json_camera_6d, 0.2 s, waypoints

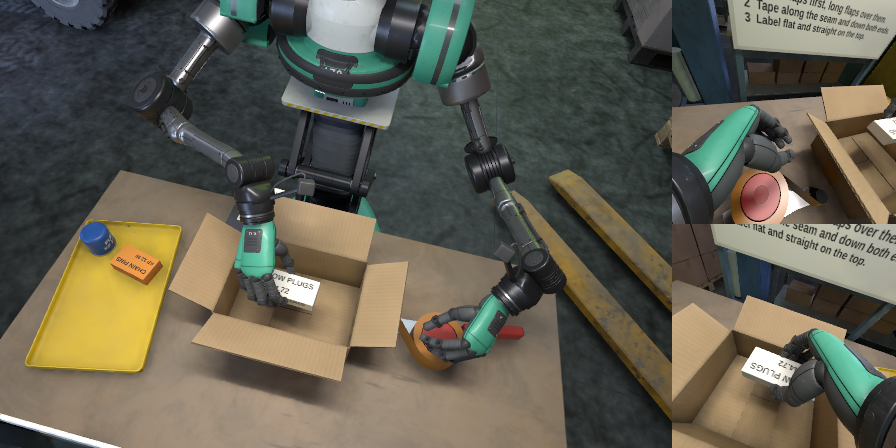R -93 112 775, 32 61 72, -25 79 -56, 44, tips 15 17 124, 20 76 125, 4 77 125, -13 76 121, -28 76 109. L 169 197 759, -75 22 62, 23 -79 56, 8, tips 15 -35 125, 21 -58 126, 4 -58 125, -12 -59 122, -28 -61 109. Base. Camera 875, 8 -56 -83
{"right": {"position": [-0.093, 0.112, 0.775], "rotation": [0.916, 0.001, -0.401, -0.247, 0.789, -0.562], "gripper": 0.044, "thumb": [0.015, 0.017, 0.124], "index": [0.020, 0.076, 0.125], "middle": [0.004, 0.077, 0.125], "ring": [-0.013, 0.076, 0.121], "little": [-0.028, 0.076, 0.109]}, "left": {"position": [0.169, 0.197, 0.759], "rotation": [-0.619, -0.568, -0.543, 0.235, -0.793, 0.563], "gripper": 0.008, "thumb": [0.015, -0.035, 0.125], "index": [0.021, -0.058, 0.126], "middle": [0.004, -0.058, 0.125], "ring": [-0.012, -0.059, 0.122], "little": [-0.028, -0.061, 0.109]}, "base": [0.000, 0.000, 0.000]}

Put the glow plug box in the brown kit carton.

{"right": {"position": [-0.095, 0.113, 0.779], "rotation": [0.916, 0.001, -0.401, -0.247, 0.789, -0.562], "gripper": 0.029, "thumb": [0.014, 0.039, 0.119], "index": [0.021, 0.065, 0.123], "middle": [0.004, 0.070, 0.123], "ring": [-0.012, 0.074, 0.121], "little": [-0.028, 0.074, 0.109]}, "left": {"position": [0.169, 0.197, 0.759], "rotation": [-0.618, -0.568, -0.543, 0.235, -0.793, 0.562], "gripper": 0.008, "thumb": [0.015, -0.035, 0.124], "index": [0.021, -0.058, 0.125], "middle": [0.004, -0.057, 0.125], "ring": [-0.013, -0.059, 0.122], "little": [-0.028, -0.061, 0.109]}, "base": [0.000, 0.000, 0.000]}
